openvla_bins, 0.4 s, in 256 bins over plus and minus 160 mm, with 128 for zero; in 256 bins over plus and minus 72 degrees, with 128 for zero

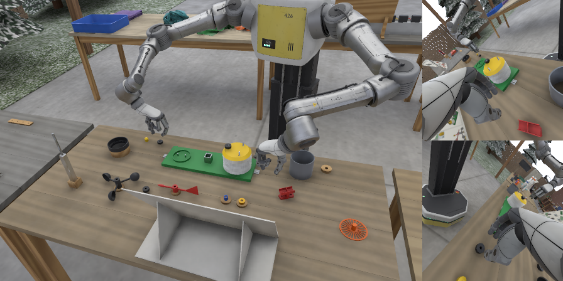R -244 -40 1400, 7 84 54, 95 10 -29, 36, tips 14 25 134, 26 77 136, 6 76 135, -11 43 71. L 207 95 1057, 7 80 60, 75 35 -56, 33, tips 15 -26 134, 26 -75 135, 7 -75 136, -11 -44 71. Base. Camera 847, -7 -80 -59

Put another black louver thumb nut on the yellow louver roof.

129 134 133 134 130 129 87 128 128 128 128 128 128 128 128 128 128 128 128 128 128 128 128 128 128 81 128 128 128 128 128 128 128 128 128 128 128 128 128 128 128
